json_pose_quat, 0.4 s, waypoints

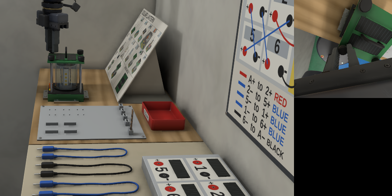R 394 72 956, 0 0 -100, 64 -77 0, 21. Base. Camera 425 -1413 1283, 19 93 -31, 98 -18 7
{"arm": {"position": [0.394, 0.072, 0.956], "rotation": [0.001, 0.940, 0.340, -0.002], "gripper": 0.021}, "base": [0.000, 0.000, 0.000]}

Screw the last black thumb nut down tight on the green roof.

{"arm": {"position": [0.395, 0.072, 0.956], "rotation": [0.000, 0.992, -0.128, 0.001], "gripper": 0.014}, "base": [0.000, 0.000, -0.001]}
